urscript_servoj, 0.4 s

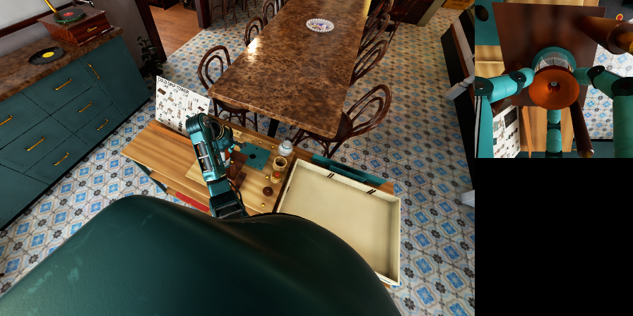R joints -59 28 97 -41 -108 -123, 368 343 294, 0 0 -100, -96 29 0, 50, tips 0 -33 152, 29 17 152, -29 17 152. Torso joints 834. Base. Head 38 59. Camera 84 42 934, 41 32 -85, 62 -79 0
servoj([-1.0252, 0.4837, 1.6997, -0.7124, -1.8847, -2.1527])
rq_move(169)
set_thumb([0.000, -0.033, 0.152])
set_index([0.029, 0.017, 0.152])
set_middle([-0.029, 0.017, 0.152])
set_torso([0.834])
set_base([0.000, 0.000, 0.0000])
set_head([0.6646, 1.0236])

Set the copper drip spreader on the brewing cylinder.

servoj([-1.0211, 0.4691, 1.6730, -0.7005, -1.8587, -2.1316])
rq_move(194)
set_thumb([0.000, -0.015, 0.145])
set_index([0.006, 0.004, 0.142])
set_middle([-0.005, 0.003, 0.142])
set_base([0.000, 0.000, -0.0006])
